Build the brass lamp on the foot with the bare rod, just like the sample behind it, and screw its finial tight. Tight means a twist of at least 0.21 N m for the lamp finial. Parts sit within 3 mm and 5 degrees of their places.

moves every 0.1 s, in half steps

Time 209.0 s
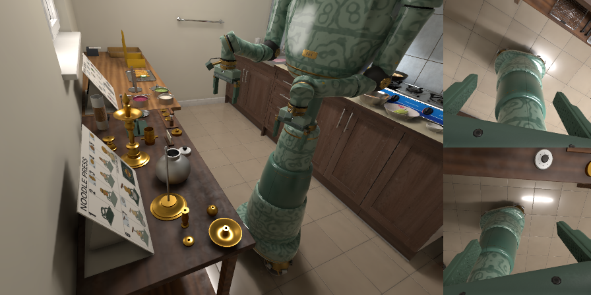C534 R509596488500600499433501574110e559552541 L575619445500600500432500573110e644553462

hold
R499498497500498500500
R497498486496492500500
R492496467488480500500e468496506
R487494448484468499500e445492513
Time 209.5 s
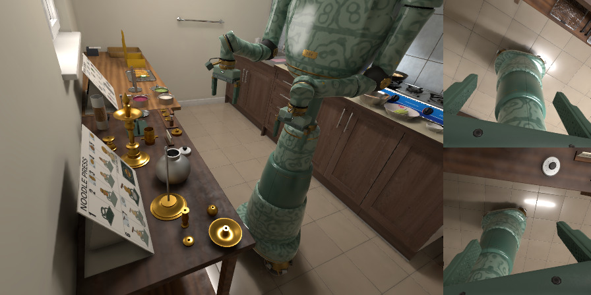C534 R508595484500600494426504567110e556552541 L575619445500600500432500573110e644553462

R486492435479458499500e424486517
R487492433477450495500e409478522
R483494443476446493500e394468527
R476498462479446492500e386454533
R464502490480450490500e381438542
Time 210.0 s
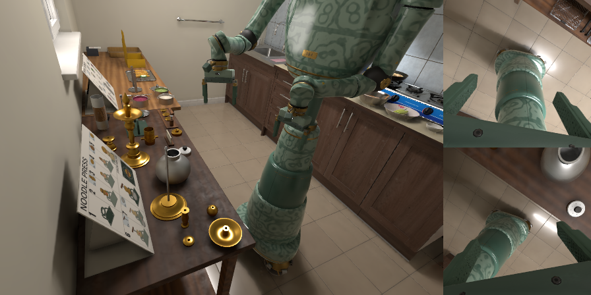C534 R503594470511597479405516525110e532545546 L575619445500600500432500573110e644553462

R445504518483462490500e385424549
R420502547484476492500e393412556
R391494571486488496500e404402561
R365484593486502501500e419396567
R346472610486516508500e436394571
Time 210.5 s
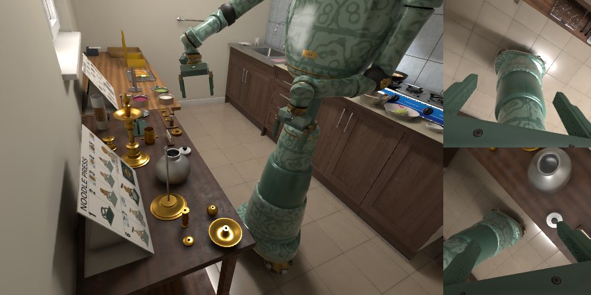C534 R477593486517593469403521510110e505522560 L574619445500600500432500573110e644553462

R336460622486526515500e454398571
R341450630487530520500e473410568
R355446629488532523500e486422562
R378448618492530525500e494438552
R404454599494524522500e500452542
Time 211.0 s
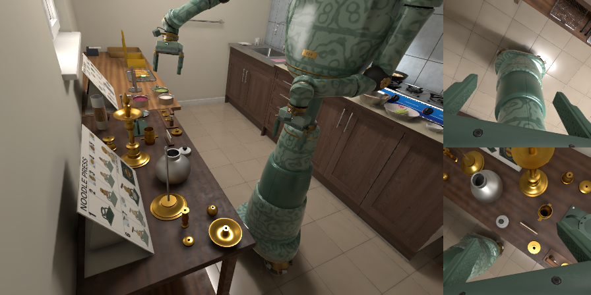C534 R441582515492591459405506531110e498500576 L574619445500600500432500573110e644553462

R436466571498516515500e502470527
R467482538499510509500e501484514
R489494514
hold
hold
hold
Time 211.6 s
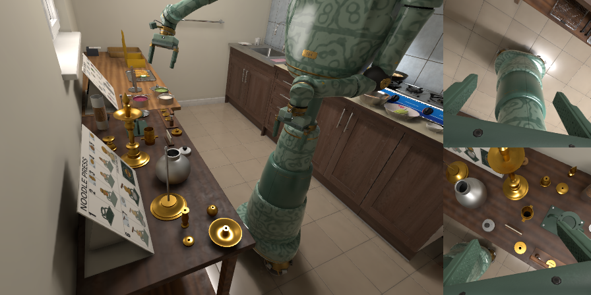C534 R432577525482589458408500539110e499496580 L574619445500600500432500573110e644553462

R485478509500500500470
R466456521
R453440530
R451436533
R453438530
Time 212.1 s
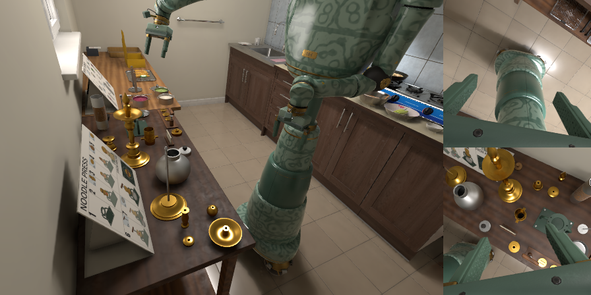C534 R424566531482589458408500539080e497493579 L574619445500600500432500573110e644553462

R462450524500498500500
R479472511
R493490503
hold
hold
hold
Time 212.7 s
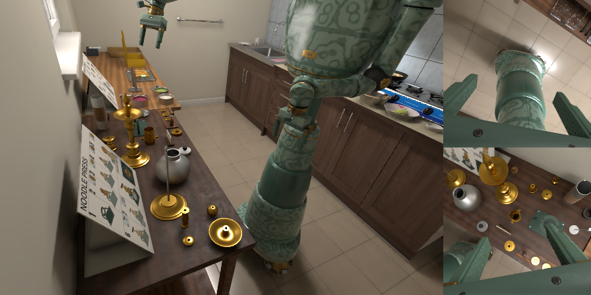C534 R419559534483589458408500538080e496492576 L574619445500600500432500573110e644553462

Le504500482
hold
hold
hold
hold
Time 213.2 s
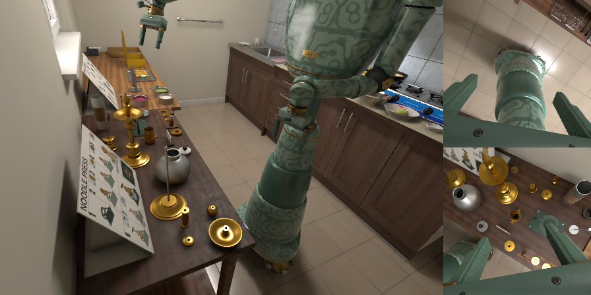C534 R419560534483589458408500538080e496492576 L574619445500600500432500573110e644553459

hold
B503498503
B508494507
B514489511
B519486514
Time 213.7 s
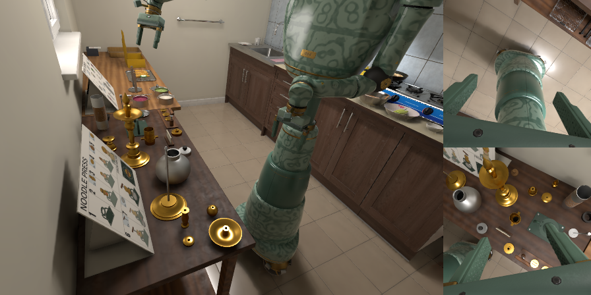C534 R415559530483589458407500537080e490492574 L572619444500600500431500572110e641553460

B523483518
B527480521
B530479523
B530478523
B530478524
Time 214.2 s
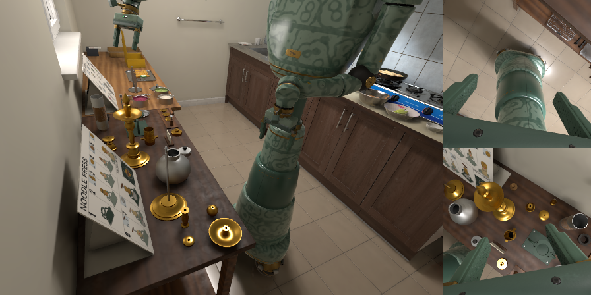C534 R398560515486589457405500530080e468492562 L561619440500600500426500567110e627553460

B530478523
B528480521
B524482519
B520486516
B515489511
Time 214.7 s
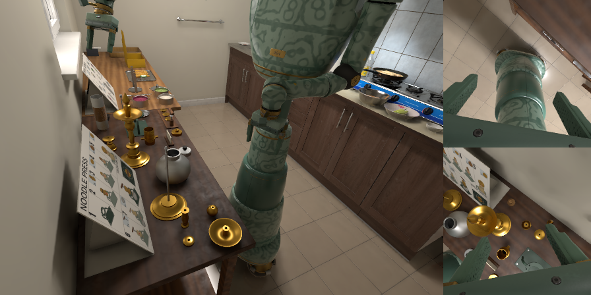C534 R380560496490589456403500523080e448492549 L548619434500600500421500561110e614553459

B509493507
hold
hold
hold
hold
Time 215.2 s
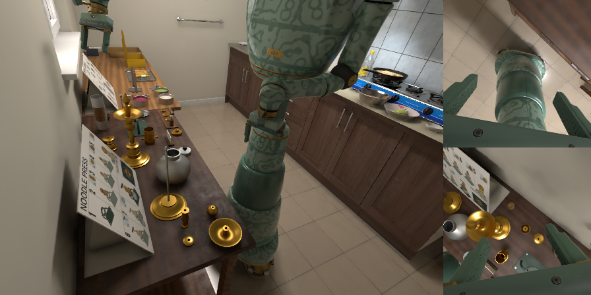C534 R377559492490589456402500521080e445492547 L546619432500600500420500560110e612553459

hold
hold
hold
hold
hold
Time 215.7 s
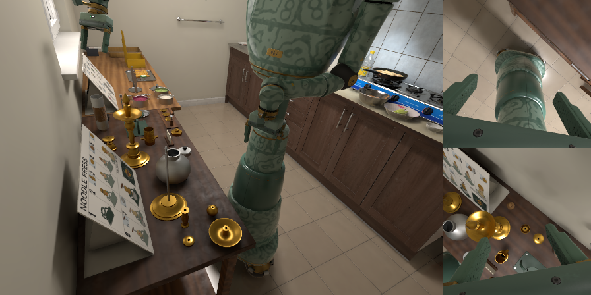C534 R376560491490589456402500521080e445492547 L546619432500600500420500560110e612553459

hold
hold
R500502500 L500502500
R500506500e500510500 L500506500e500506500
R502512501e502522501 L502512501e500514500
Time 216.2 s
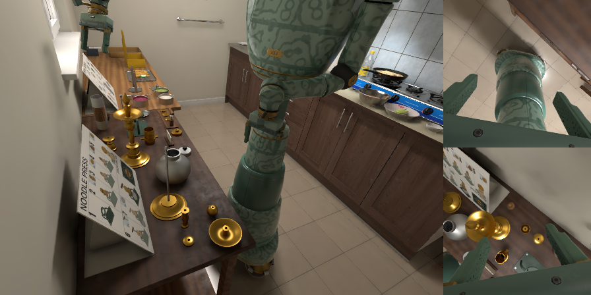C534 R376560491490589456402500521080e445493547 L546619432500600500420500560110e612553459

R502520501e502530501 L502520501e500522500
R500526500e502534501 L500526500e500528500
R501532498e502540501 L500534500e500536500
R500540500e502546501 L500540500e500540500
R500546500e501550498 L501546498e500542500
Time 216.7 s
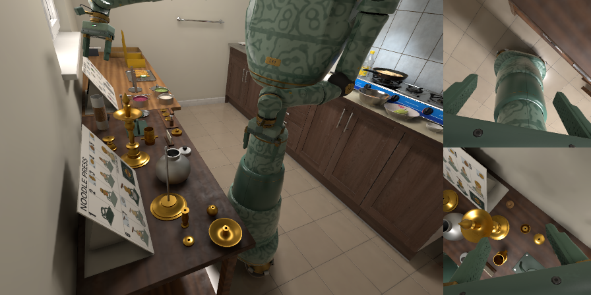C534 R377568492491589456402500521080e445503547 L546628432500600500420500560110e612561459

R500550500e502554497 L501550498e499542497
R502550501e502554497 L500550500e499542497
R500544500e501548498 L500544500e501542498
R500540500e500544500 L502540501e502542501
R501542498e500546500 L502542501e500542500
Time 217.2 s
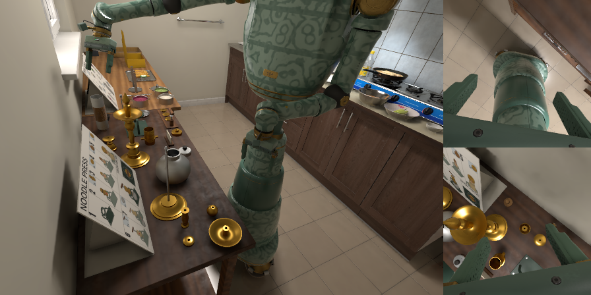C534 R376580492491589456402500521080e446516546 L546639432500600500420500560110e612572458

R503540499e501546503 L500540500e500542500
R501540498e501544503 L500540500e500542500
R500542500e500544500 L500542500e500542500
R500542500e500544500 L502542501e500542500
R502542501e502546501 L500542500e500542500
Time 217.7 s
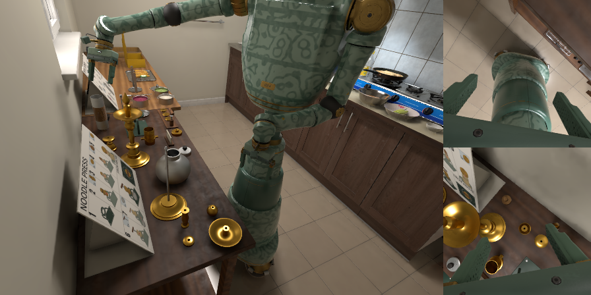C534 R376592491491589456402500521080e446528547 L546652432500600500420500560110e612584458

R502540501e501546503 L500542500e500542500
R500540500e499544502 L500540500e500542500
R500540500e499542502 L500538500e500542500
R500540500e499544502 L502540501e500542500
R502542501e500546500 L502544501e501542498
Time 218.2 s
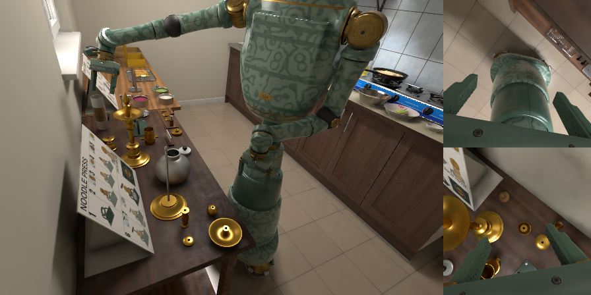C534 R376602491490589456402500521080e446540547 L546661432500600500420500560110e612595458

R502538501e499544502 L502540501e500542500
R500542500e499544502 L501542498e500542500
R500542500e499544502 L500542500e500544500
R500542500e499544502 L500542500e500544500
R502542501e499544502 L502542501e501544498
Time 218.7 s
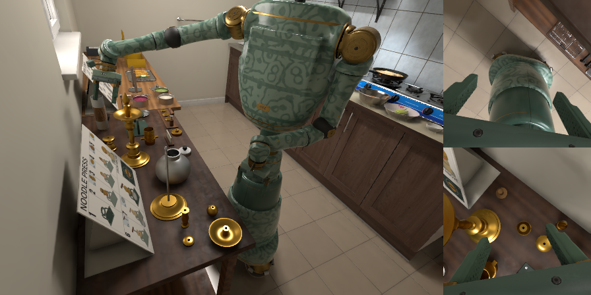C534 R376613491491589456402500521080e446551547 L546673432500600500420500560110e612606458

R502542501e499544502 L502542501e501542498
R500540500e499542502 L502540501e500542500
R500542500e499544502 L500542500e498542499
R500542500e499544502 L500542500e498542499
R500538500e498542503 L501540498e500542500
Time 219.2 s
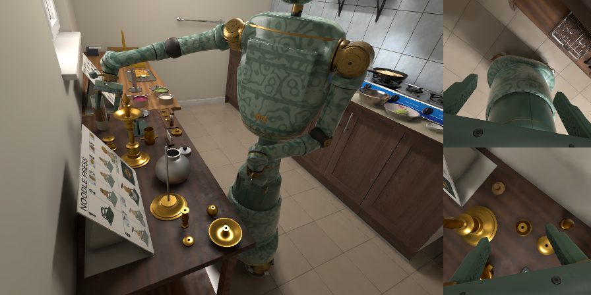C534 R376626491491589456402500521080e445563548 L546685433500600500420500560110e612617458

R500538500e498542503 L501540498e500542500
R503542499e498542503 L502542501e501542498
R502542501e498542503 L502542501e499542497
R500540500e498542503 L500540500e500542500
R500540500e497542501 L500542500e498542499
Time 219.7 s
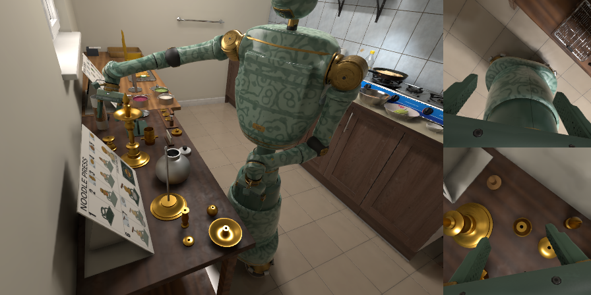C534 R376637491491589456402500521080e445574549 L546696432500600500420500560110e612628458

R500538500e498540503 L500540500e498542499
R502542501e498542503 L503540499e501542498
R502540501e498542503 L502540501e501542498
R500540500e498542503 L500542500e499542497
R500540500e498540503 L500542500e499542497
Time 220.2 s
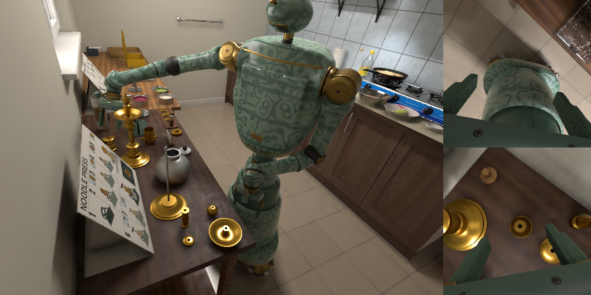C534 R376646492490589456402500521080e444585550 L546706433500600500420500560110e612639457

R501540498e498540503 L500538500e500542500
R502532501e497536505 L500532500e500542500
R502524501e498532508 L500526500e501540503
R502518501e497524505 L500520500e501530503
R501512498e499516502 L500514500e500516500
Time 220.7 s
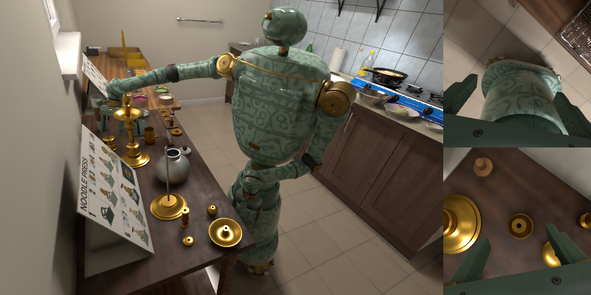C534 R377656491490589456402500521080e444594552 L546715432500600500420500560110e612649458

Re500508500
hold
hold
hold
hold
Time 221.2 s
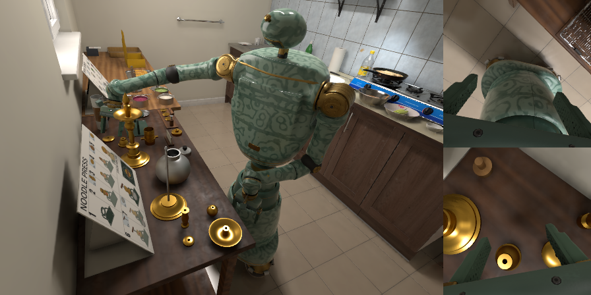C534 R377656491490589455402500521080e444595552 L546716432500600500420500560110e612650458

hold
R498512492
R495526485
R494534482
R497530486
